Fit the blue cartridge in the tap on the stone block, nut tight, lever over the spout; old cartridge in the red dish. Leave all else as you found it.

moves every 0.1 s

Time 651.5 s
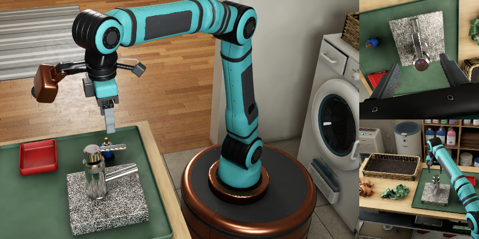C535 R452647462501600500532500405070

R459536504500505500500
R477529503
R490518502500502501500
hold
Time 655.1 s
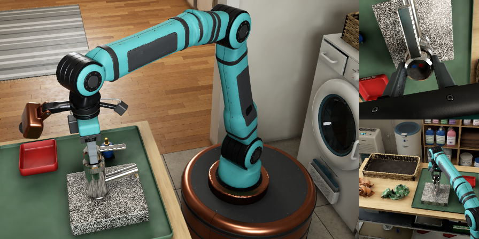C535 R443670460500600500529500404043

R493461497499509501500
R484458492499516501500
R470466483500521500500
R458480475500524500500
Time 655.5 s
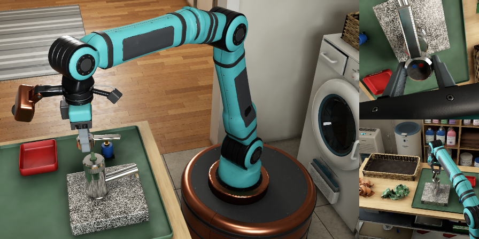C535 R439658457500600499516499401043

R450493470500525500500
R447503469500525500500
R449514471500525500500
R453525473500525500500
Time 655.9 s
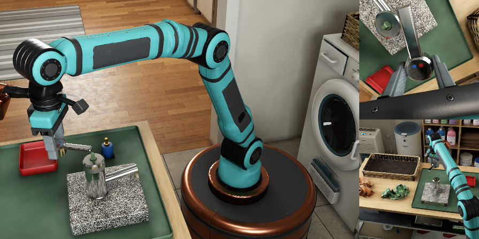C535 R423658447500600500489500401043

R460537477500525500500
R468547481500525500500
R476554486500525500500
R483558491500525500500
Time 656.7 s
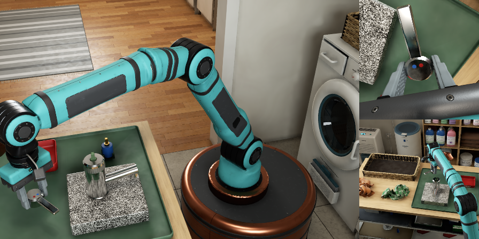C535 R409691438500600500439500421043

R500556501500522500500
R500548501500519500500
R501536501500512500500
R501525501
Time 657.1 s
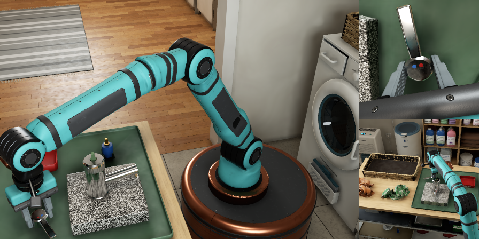C535 R409708438500600500423500436043

hold
hold
hold
hold
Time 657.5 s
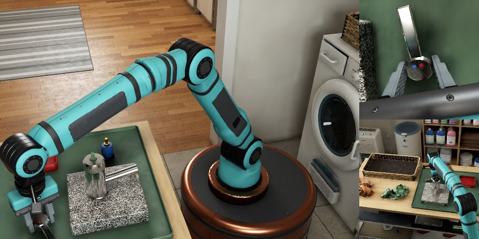C535 R409711438500600500422500438043

R500501501500500500519
hold
hold
hold
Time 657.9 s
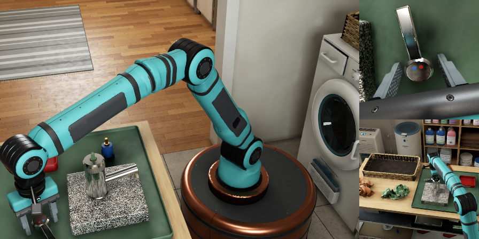C535 R409712438500600500422500438062

R501490502
R501476501
R501460501500505500500
R501448501500512500500
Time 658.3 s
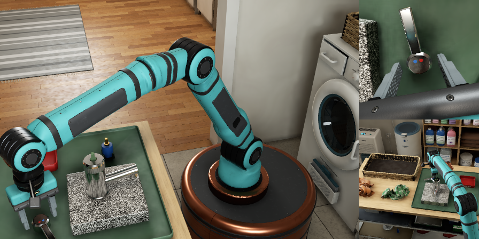C535 R409705438500600500420500440062

R501441502500519500500
R502439503500524500500
R505438504500526500503
R508439506500526500500
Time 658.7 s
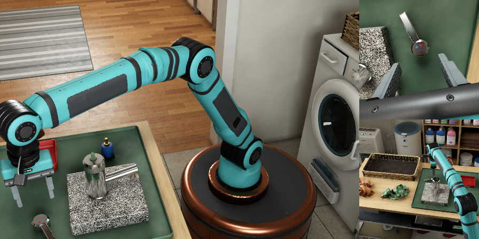C535 R410686438500600500408500462065

R514440509500526500500
R519442513500526500500
R527448518500526500500
R534456522499526500500
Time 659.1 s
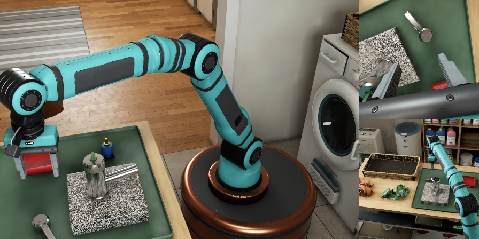C535 R416669442500600501401500489065

R541465526499526500500
R547475529500526500500
R550486531500526499503
R552495532500526499500
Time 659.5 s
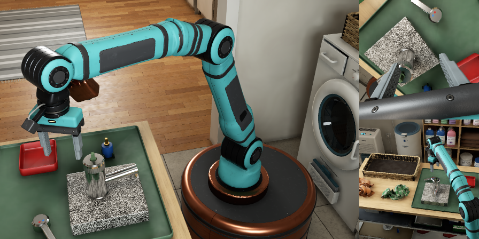C535 R430662451500600500402499518068

R548503531500524499500
R541509527500521500500
R529511519500516500500
R517509511
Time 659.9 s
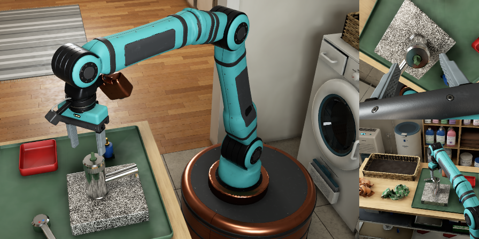C535 R442664459499600500408499539068

hold
hold
hold
hold
R501508501
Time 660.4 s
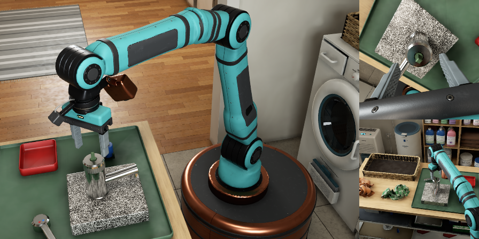C535 R443665460500600500409500541068

R501519501
R501528501
R501531502
R501527501
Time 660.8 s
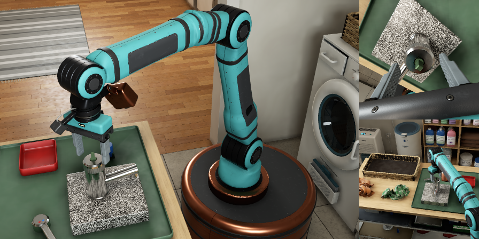C535 R443673460500600500409500541068

R501522502
R500514501
hold
hold
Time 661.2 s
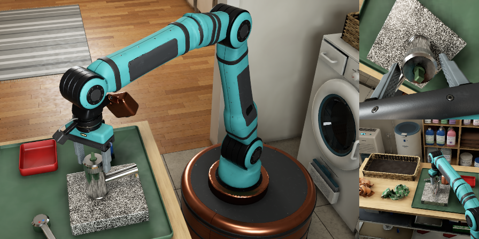C535 R443679460500600500409500541068

R501499501500500500460
R501499502500500500460
R501498501500500500460
R501499501500500500490
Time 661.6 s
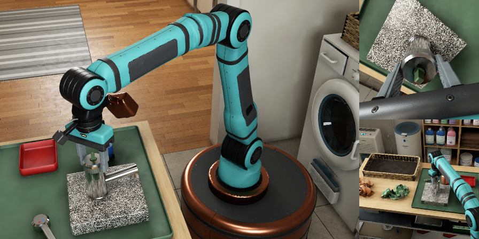C535 R443679460500600500409500541054

R501499501500500500490
R501499501500500500490
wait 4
R501498501500478500500
R501498501500456500500
R501498501500437500500
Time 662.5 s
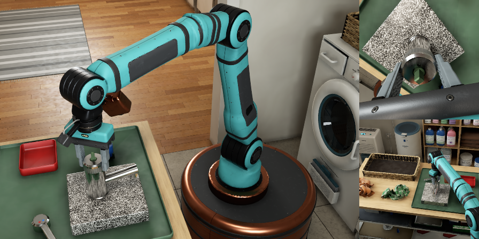C535 R443679460500600500401500516054

R501498501500429500500
R501498501500427500500
R501498501500426500500
R501498501500426500500
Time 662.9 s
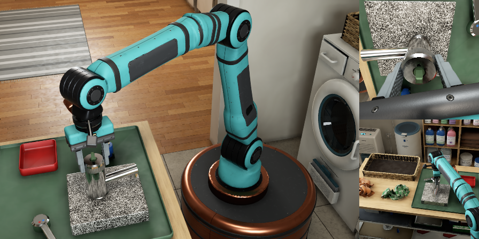C535 R443679460500600500419500442054

R501498501500425500500
R501497501500425500500
R501497501500425500500
R501497501500426500500
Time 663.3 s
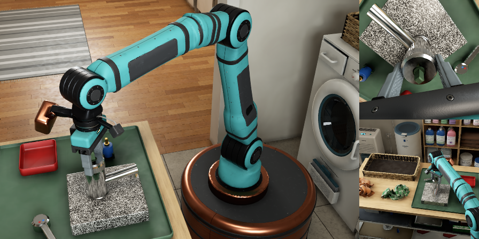C535 R443679460500600500487500401054

R501497501500426500500
R501497501500426500500
R501497501500426500500
R501497502500426500500
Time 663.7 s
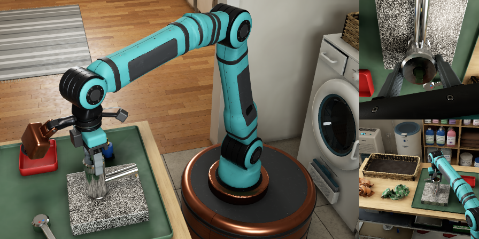C535 R443679460500600500562500422054

R501497502500426500500
R501497502500426500500
R501497502500425500500
R501496501500425500500
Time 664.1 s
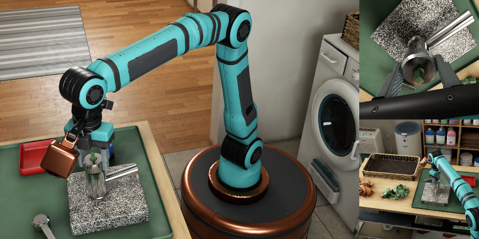C535 R443679460500600500600500491054

R501496501500426500500
R501496501500426500500
R501496502500426500500
R501496502500426500500
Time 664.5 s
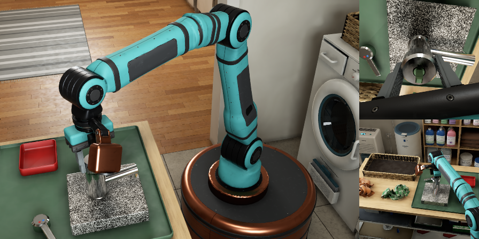C535 R443679460500600500575500566054

R501496502500429500500
R501496502500448500500
R501496501500470500500
hold
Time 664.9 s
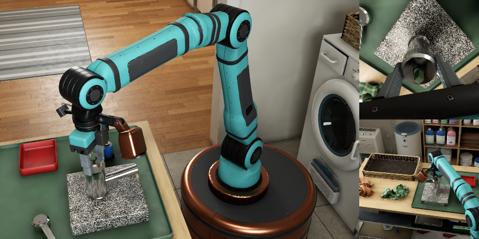C535 R443679460500600500531500595054

hold
hold
hold
R500499501
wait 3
R501497501500522500511
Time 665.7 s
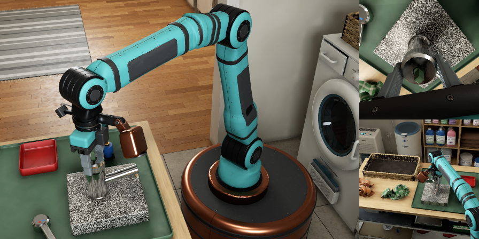C535 R443679460500600500529500596054

R501497501500544500500
R501497501500563500500
R500498501500570500500
R500498502500573500500
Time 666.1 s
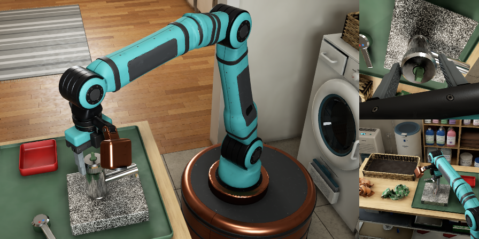C535 R443678460501600500575499567065

R500499502500574501500
R501499502500574501500
R501499501500573501500
R501499501500573501500
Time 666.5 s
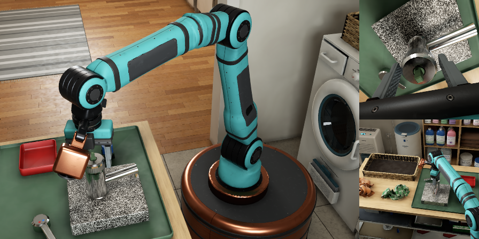C535 R443678460500600500600500493065

R500499501500573501500
R500499501500574501500
R500499501500574501500
R501499501500574500500
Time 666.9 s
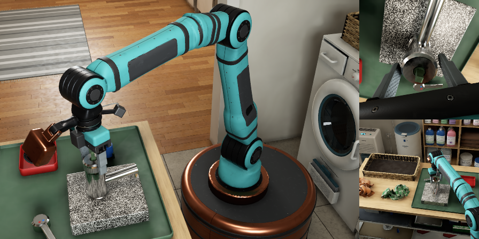C535 R443678460500600500564500423065

R501499501500573500500
R501499501500573500500
R500499501500573501500
R500499501500574501500
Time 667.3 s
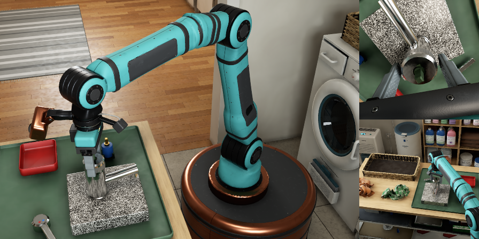C535 R443679460500600500490500401065

R500499501500574500500
R501499501500574500500
R501499501500573500500
R501499501500573500500
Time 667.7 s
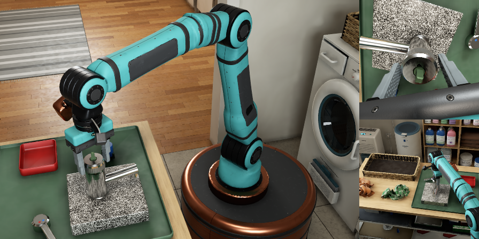C535 R443679460500600500421499438065

R501498501500573500500
R500499501500574499500
R500499501500571499500
R500499501500555499500
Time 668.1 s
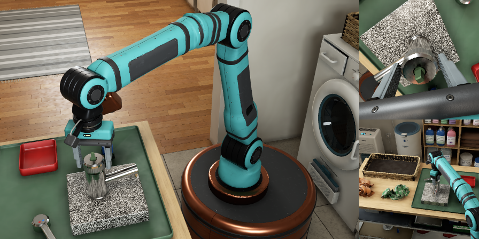C535 R443679460500600500401500513065

R500499502500536500460
R501498502500515500460
R501498502500498500460
R501498501500474500490
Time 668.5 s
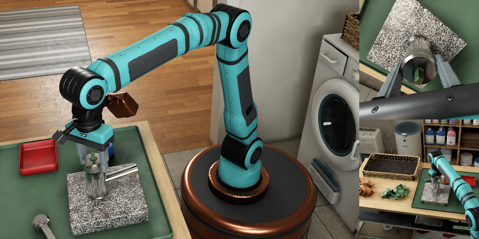C535 R443679460500600500409500541054

R501498501500452500490
R501498501500436500490
R501498501500429500500
R501498501500427500500
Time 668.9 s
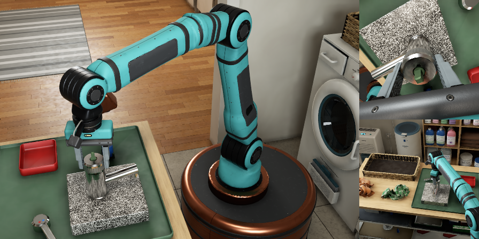C535 R443679460500600500401500484054

R501498501500427500500
R501498501500427500500
R501497501500427500500
R501497501500426500500
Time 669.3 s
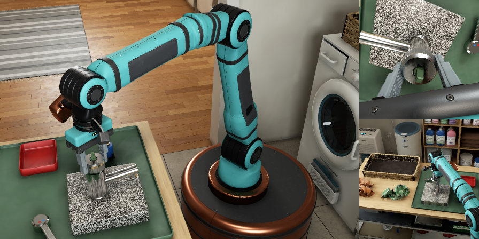C535 R443679460500600500442500418054

R501497501500426500500
R501497501500426500500
R501497501500427500500
R501497501500427500500
